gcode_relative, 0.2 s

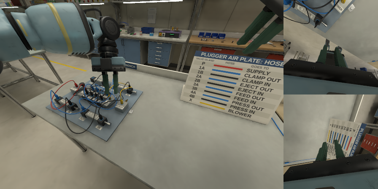R 476 -275 367, 40 -9 -91, 91 1 41, 23. L 503 114 197, -50 -1 -87, 1 -100 1, 23. Base. Head -1 41. Camera 212 0 427, 76 -1 -65, -1 -100 0

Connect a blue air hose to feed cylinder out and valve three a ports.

M100 (base) -14.4 -27.7 -1.5
